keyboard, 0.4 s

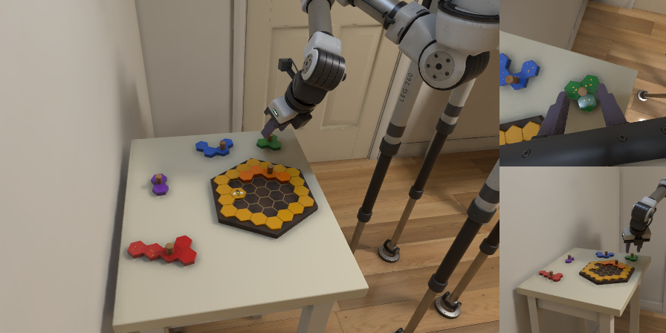R 78 490 741, -32 86 39, 76 -1 65, 40. Camera 1390, 3 63 77, 100 -4 0

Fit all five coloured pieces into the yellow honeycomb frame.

> a6 f17 w6 x16
